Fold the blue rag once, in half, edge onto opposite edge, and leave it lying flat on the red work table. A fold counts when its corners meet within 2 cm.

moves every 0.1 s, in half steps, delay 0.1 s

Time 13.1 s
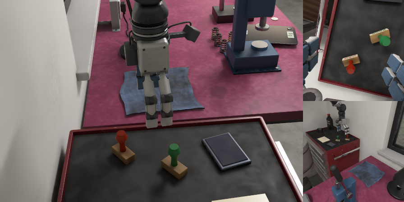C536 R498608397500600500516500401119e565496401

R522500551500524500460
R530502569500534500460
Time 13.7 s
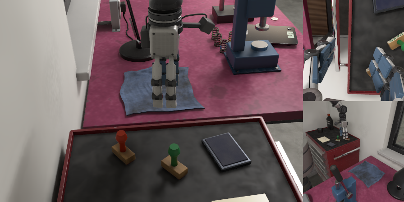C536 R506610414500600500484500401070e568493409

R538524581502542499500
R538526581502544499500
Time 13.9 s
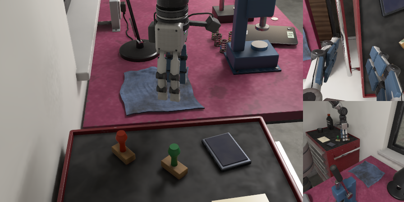C536 R510612422500600499471499404062e569492413

R537530579502544499500
R539532578500542500500
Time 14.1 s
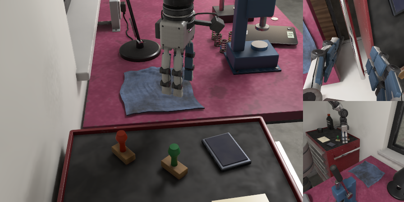C536 R514615430500600500457500410062e570492417

R537532579500542500500
R537534579500542500500
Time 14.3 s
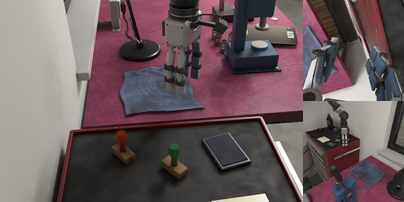C536 R517618437500600499445499416062e570493421

R537534579502542499500
R538536576501542502500
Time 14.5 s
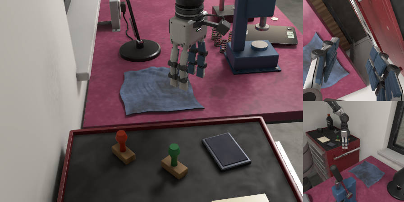C536 R521621445500600499434499425062e571494426

R538534576501542504500
R538536576501542504500
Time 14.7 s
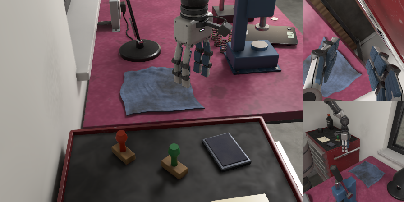C536 R524624452499600499424499435062e571495430

R535534576501542504500
R535534576499542506500
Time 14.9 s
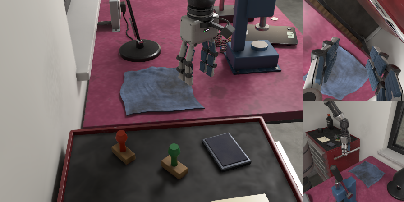C536 R528628460498600499416498446062e572497435

R536534578499542506500
R536534578497542507500
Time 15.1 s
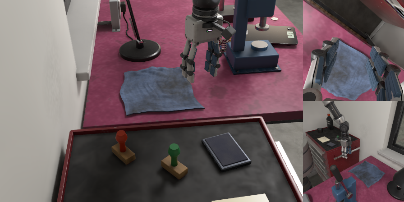C536 R531631467495600499409496459062e573499440

R533532573498538504500
R530526565498536504500
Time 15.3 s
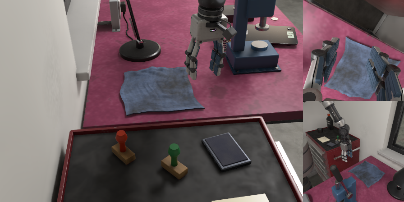C536 R534634474493600499404493472062e574501446

R525520551500528503500
R518514539500522503500
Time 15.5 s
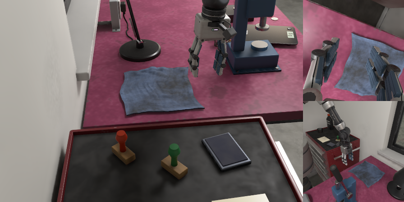C536 R537637480492600499402492483062e575503450

R511508522498512501500
R504504509
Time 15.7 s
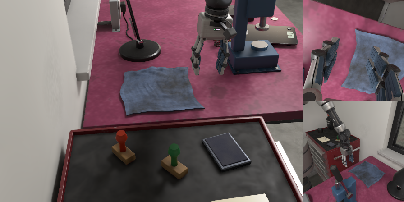C536 R538638484491600499401491489062e577505453

hold
R500500500
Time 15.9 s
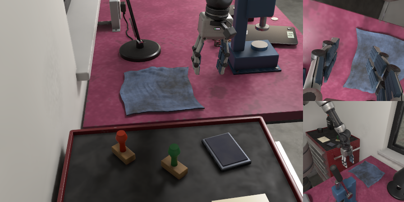C536 R539638484491600498401491490062e577505454

hold
R500502500
R500510500e499510498
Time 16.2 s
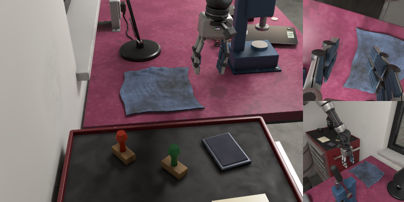C536 R539638484491600499401491490062e577505454

R500526500e500526500
R500544500e500542500
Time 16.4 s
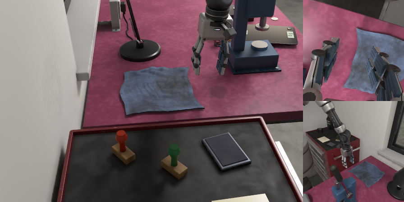C536 R539639484491600499401491490062e577506454

R500558500e497554502
R500558500e497556502
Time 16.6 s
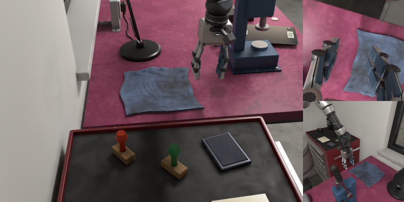C536 R539644484491600499401491490062e577510455

R500556500e498552501
R500548500e500548500
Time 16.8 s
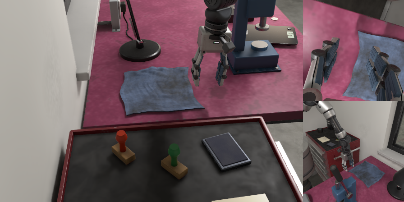C536 R539650484491600499401491490062e576515455

R500546500e500546500
R500536500e504538495
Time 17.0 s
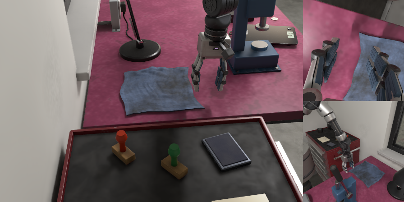C536 R539654484491600499401491490062e576520455

R500522500e505526494
hold
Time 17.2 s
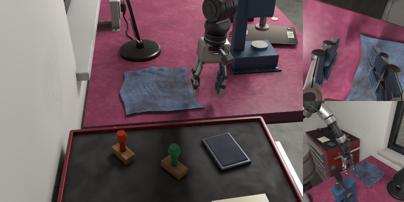C536 R539658484491600499401491490062e576524455

hold
hold
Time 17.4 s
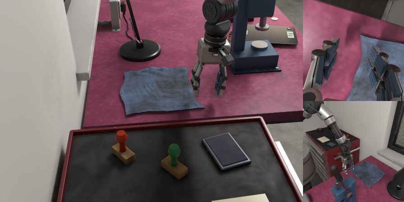C536 R539658484491600499401491490062e577525454

hold
hold
R484518499500488500475
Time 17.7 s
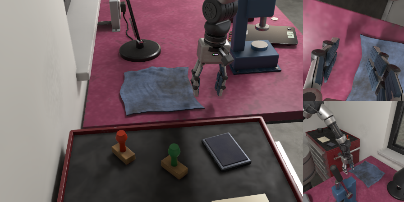C536 R539658484491600499401491490062e577525454

R470536497500476500500
R468550496500470500500
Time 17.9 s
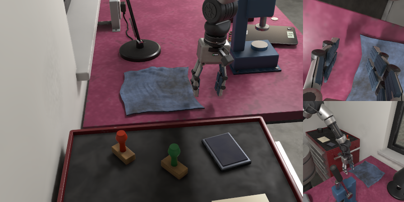C536 R538659484491600499401491488060e577526454

R477546499500474500500
R490536500501484502500
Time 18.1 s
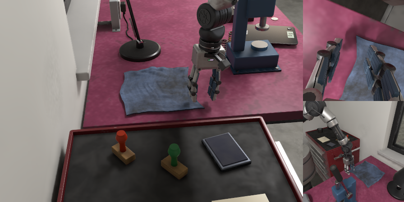C536 R535664484492600498403492478046e573531455

R493526500501494502488
R493516497
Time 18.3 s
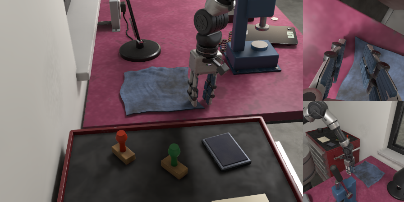C536 R533667484492600497404491472037e572534456

R488508497500500500481
R484508494
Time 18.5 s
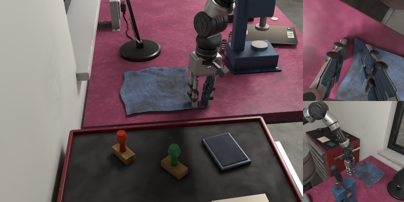C536 R533668484492600498405491471028e571535457

R485508493500500500490
R486508495500500500492
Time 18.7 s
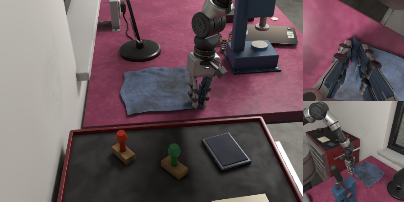C536 R531669483492600497405491471015e570535456

R486508495
R492510496500500500495
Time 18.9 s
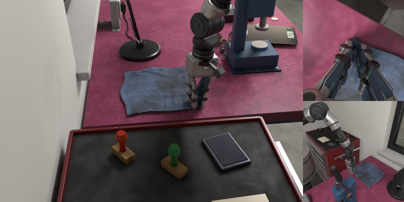C536 R530668483491600498405491471009e570536456

hold
hold
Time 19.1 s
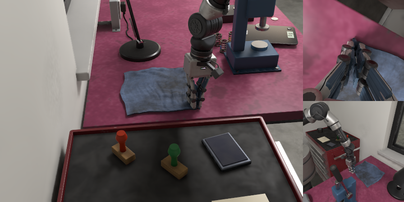C536 R529669483491600498405491471005e569536455

hold
hold
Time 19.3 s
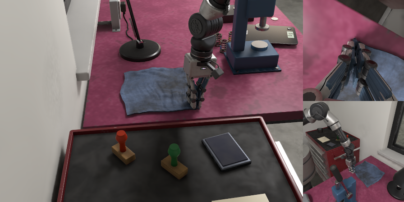C536 R529669483491600498405491471004e569536455

hold
R498500497499502498500
R490486497
R476462495499504496490
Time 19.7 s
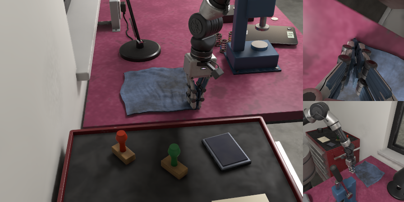C536 R529668483491600498405491471004e569536455

R464436494499506496500
R451418493502508496500
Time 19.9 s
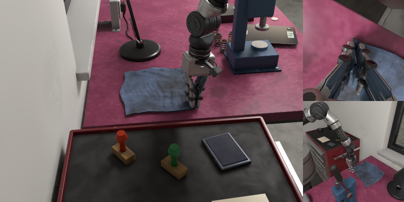C536 R527666482492600497404491472004e569535454

R445416493502508496500
R436422490500508497500
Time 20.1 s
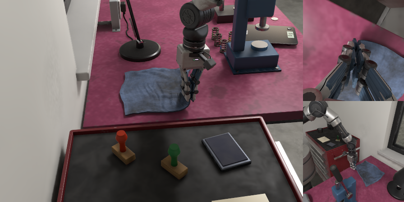C536 R523658482493600498404493474004e569531451

R425434488499508496500
R415454488499510496500
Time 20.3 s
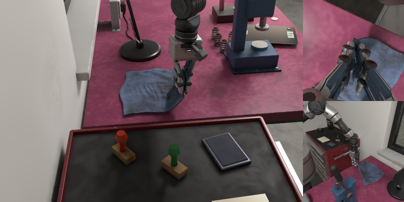C536 R517651481494600499403494477004e569529448

R408482485499510496500
R415510488500508497500
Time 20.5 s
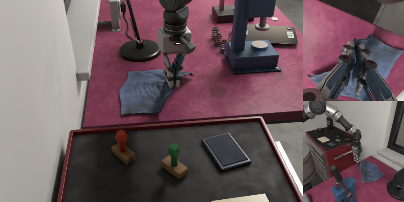C536 R509645479496600498402496479004e566530445

R431528490502506499500
R455528493
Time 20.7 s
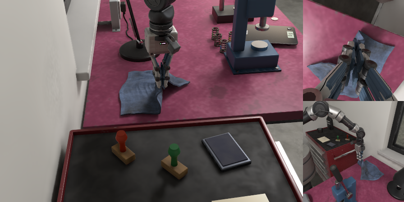C536 R501645478498600498402497482004e562536444

R478516496
hold
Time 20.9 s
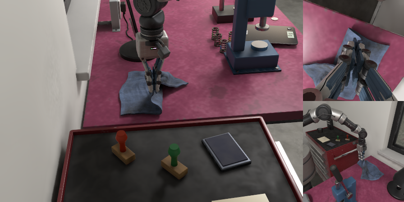C536 R496648477498600499401498484004e559541444

R500500500500502500500
hold
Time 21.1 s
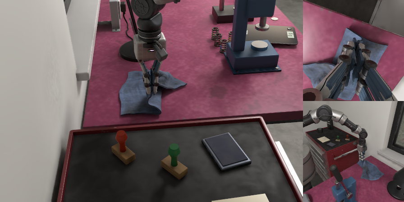C536 R495649477497600499401497483004e558542444

hold
hold
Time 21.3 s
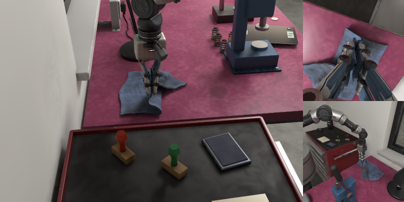C536 R495649477498600499401498484004e558542444

hold
R484514499500506500500
R468530496500510497500
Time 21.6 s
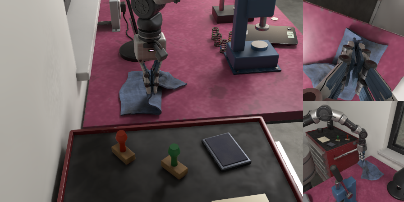C536 R495649477498600499401498484004e558542444

R450550492500516497500
R440560492500520497500
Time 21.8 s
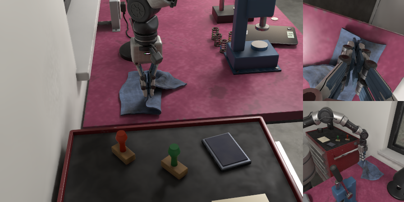C536 R491652476499600499401499488003e556546444

R443560492502520499500
R451552493502518499500
